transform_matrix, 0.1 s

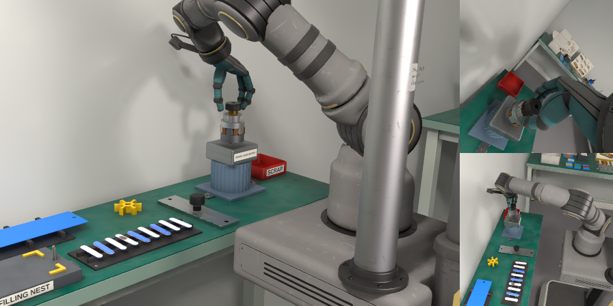R 472 -80 987, 0 0 -100, -11 -99 0, 39, tips 13 13 104, 20 65 105, 6 65 105. Base. Camera -483 821 1264, 70 -66 -28, -68 -73 3
matrix: 0.994 -0.108 0.004 0.472 -0.108 -0.994 -0.004 -0.080 0.004 0.003 -1.000 0.987; gripper: 0.039; thumb: 0.013 0.013 0.104; index: 0.020 0.065 0.105; middle: 0.006 0.065 0.105
base: 0.000 0.000 0.000

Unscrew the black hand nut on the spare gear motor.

matrix: 0.987 -0.158 0.004 0.472 -0.158 -0.987 -0.003 -0.080 0.005 0.003 -1.000 0.986; thumb: 0.012 0.013 0.104
